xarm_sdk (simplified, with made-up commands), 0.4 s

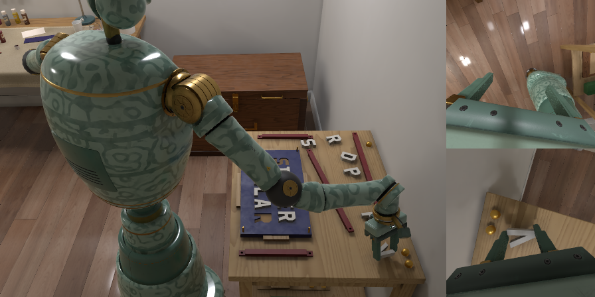R 203 -752 41, -12 -22 -97, -86 51 -1, 53. L 349 383 73, 0 0 -100, 0 -100 0, 110. Base. Camera -609 -770 1055, 62 43 -65, 54 -84 -5
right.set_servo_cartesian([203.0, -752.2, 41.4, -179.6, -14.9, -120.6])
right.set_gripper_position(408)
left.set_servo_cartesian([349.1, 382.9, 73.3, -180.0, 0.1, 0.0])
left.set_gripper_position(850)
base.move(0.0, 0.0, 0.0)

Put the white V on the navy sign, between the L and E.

right.set_servo_cartesian([167.5, -679.6, 72.5, -180.0, -14.4, -129.0])
right.set_gripper_position(331)
left.set_servo_cartesian([348.9, 383.3, 73.2, -180.0, 0.0, 0.0])
base.move(-0.1, 0.0, 0.0)
